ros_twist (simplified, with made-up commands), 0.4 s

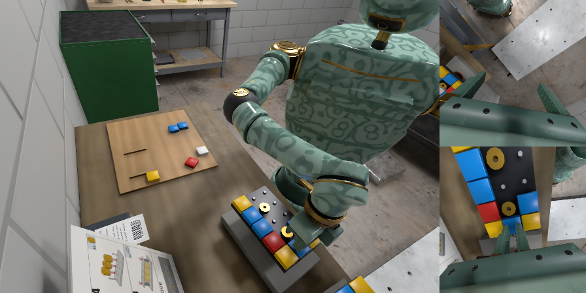R 571 -44 134, -1 1 -100, -84 54 1, 13. L 506 356 257, 0 0 -100, 0 100 0, 110. Base. Camera 882 -148 625, -70 -25 -67, -40 91 7

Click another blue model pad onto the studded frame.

right_twist: {linear: {x: 0.000, y: 0.001, z: -0.017}, angular: {x: 0.00, y: 0.00, z: 0.00}}
right_gripper: {position: 0.013}
left_twist: {linear: {x: 0.000, y: 0.000, z: 0.000}, angular: {x: 0.00, y: 0.00, z: 0.00}}
left_gripper: {position: 0.110}
cmd_vel: {linear: {x: 0.000, y: 0.000}, angular: {z: 0.000}}
